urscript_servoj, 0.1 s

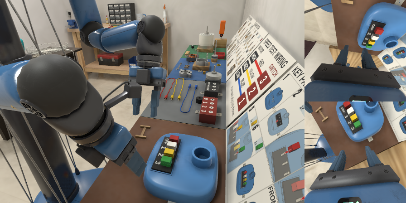R joints 15 3 100 25 -101 99, 472 -227 149, 14 39 -91, 94 -33 0, 61. L joints -26 9 95 22 -91 -60, 450 -57 160, 1 -42 -91, 100 2 1, 42. Torso joints 831. Base. Camera 626 -473 443, -30 82 -49, 95 32 -5
servoj([0.2635, 0.0568, 1.7481, 0.4315, -1.7549, 1.7314]) # right
rq_move(90) # right
servoj([-0.4516, 0.1504, 1.6620, 0.3857, -1.5959, -1.0478]) # left
rq_move(142) # left
set_torso([0.831])
set_base([0.000, 0.000, 0.0000])

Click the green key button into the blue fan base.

halt
